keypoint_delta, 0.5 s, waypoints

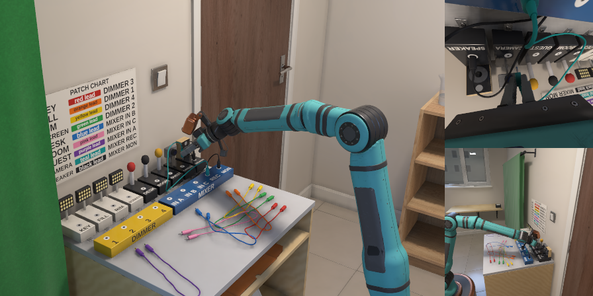R -128 843 1816, -76 63 16, -21 0 -98, 11. Camera 949, 1 41 91, 100 -2 0

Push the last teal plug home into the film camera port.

R501533519488490482495490504
